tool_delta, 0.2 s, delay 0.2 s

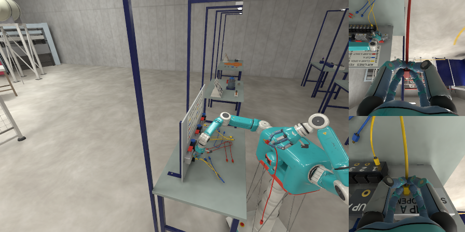R 173 1022 1123, -23 97 8, -89 -17 -43, 11, tips 0 -9 122, 7 0 123, 0 15 122, -18 0 123. L 478 548 683, -65 73 21, 27 48 -83, 11, tips 0 8 121, 9 0 122, 0 -16 122, -16 0 123. Base. Camera 1230, -1 48 88, 100 2 0

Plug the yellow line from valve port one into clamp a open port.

R487513503499500500489t500529476i462500459m500462465r541500464 L499499501500500500489t500475479i463500463m500539464r540500465 B500500500
